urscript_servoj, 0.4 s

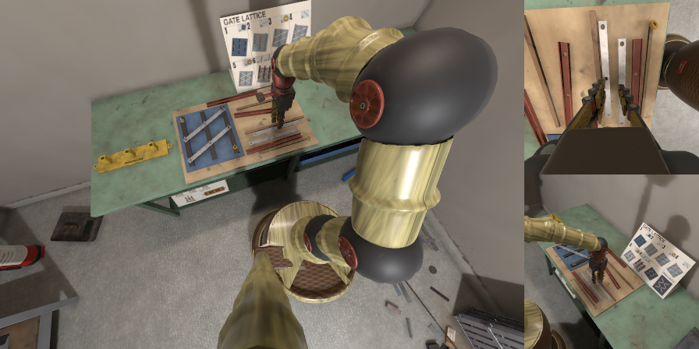R joints -11 -4 35 96 -1 52 85, 519 89 82, 2 -1 -100, -96 -28 -1, 26. Torso joints 29. Base. Camera 32 189 714, 36 -2 -93, -6 -100 0
servoj([-0.1865, -0.0774, 0.6110, 1.6756, -0.0173, 0.9145, 1.4891])
rq_move(204)
set_torso([0.029])
set_base([0.000, 0.000, 0.0000])

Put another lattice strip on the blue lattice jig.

servoj([-0.2321, -0.1268, 0.6360, 1.7453, -0.0171, 0.8756, 1.5339])
rq_move(208)
set_base([0.000, 0.000, -0.0001])
